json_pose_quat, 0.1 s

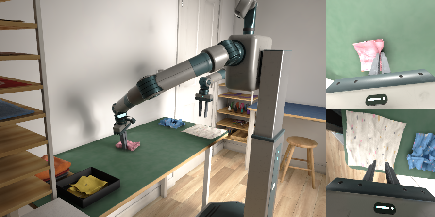R 426 -223 888, 0 1 -100, 100 2 0, 34. L 591 448 798, 6 -20 -98, -29 93 -21, 6. Base. Camera -464 1469 1396, 58 -78 -24, -80 -61 2
{"right": {"position": [0.426, -0.223, 0.888], "rotation": [0.004, -0.701, -0.713, -0.003], "gripper": 0.034}, "left": {"position": [0.591, 0.448, 0.798], "rotation": [0.016, -0.150, 0.983, -0.103], "gripper": 0.006}, "base": [0.000, 0.000, 0.000]}

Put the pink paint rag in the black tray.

{"right": {"rotation": [0.005, -0.701, -0.713, -0.003]}, "left": {"position": [0.591, 0.453, 0.821], "rotation": [0.019, -0.150, 0.981, -0.121], "gripper": 0.000}}
